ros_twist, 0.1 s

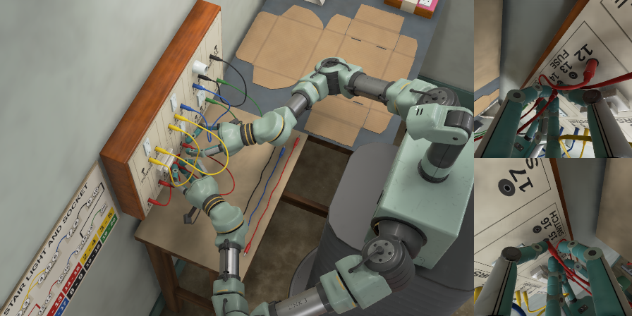R 626 35 201, 84 45 -30, -54 69 -48, 21, tips 0 -18 147, 16 10 146, -16 9 146. L 624 102 200, 85 -49 -18, 53 80 28, 9, tips 0 16 147, 10 -4 143, -9 -4 143. Base. Camera 155 766 1660, 20 -45 -87, -91 -41 0

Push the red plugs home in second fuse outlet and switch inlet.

right_twist: {linear: {x: 0.000, y: 0.000, z: 0.000}, angular: {x: 0.00, y: 0.00, z: 0.00}}
right_gripper: {position: 0.021}
right_thumb: {thumb_x: 0.000, thumb_y: 0.000, thumb_z: 0.000}
right_index: {index_x: 0.000, index_y: 0.000, index_z: 0.000}
right_middle: {middle_x: 0.000, middle_y: 0.000, middle_z: 0.000}
left_twist: {linear: {x: 0.000, y: 0.000, z: 0.000}, angular: {x: 0.00, y: 0.00, z: 0.00}}
left_gripper: {position: 0.000}
left_thumb: {thumb_x: 0.000, thumb_y: -0.022, thumb_z: -0.007}
left_index: {index_x: 0.000, index_y: 0.000, index_z: 0.000}
left_middle: {middle_x: 0.000, middle_y: 0.000, middle_z: 0.000}
cmd_vel: {linear: {x: 0.000, y: 0.000}, angular: {z: 0.00}}
